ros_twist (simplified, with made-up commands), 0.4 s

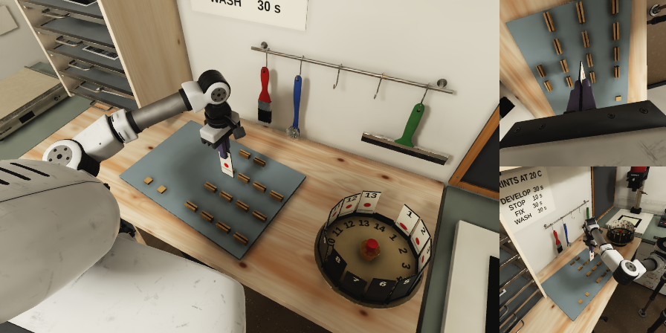R 691 41 206, 0 0 -100, -95 31 0, 2. Base. Camera 119 -261 844, 63 25 -74, 31 -95 -5

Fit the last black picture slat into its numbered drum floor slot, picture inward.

twist: {linear: {x: -0.015, y: -0.279, z: 0.086}, angular: {x: 0.01, y: 0.00, z: 0.02}}
gripper: {position: 0.000}
cmd_vel: {linear: {x: 0.000, y: 0.000}, angular: {z: 0.000}}
